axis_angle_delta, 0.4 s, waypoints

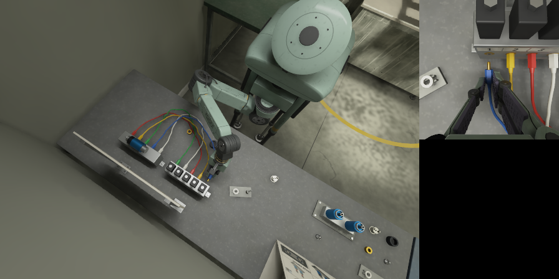R 644 -41 55, 34 -1 -94, 1 -100 1, 14. Base. Camera 835 -5 968, -34 -15 -93, -54 84 7

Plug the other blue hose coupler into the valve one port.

position: 0.0 0.0 -0.5; rotation: 0.72 -0.23 -0.66 0.7; gripper: 0.0
base: 0.0 0.0 0.0
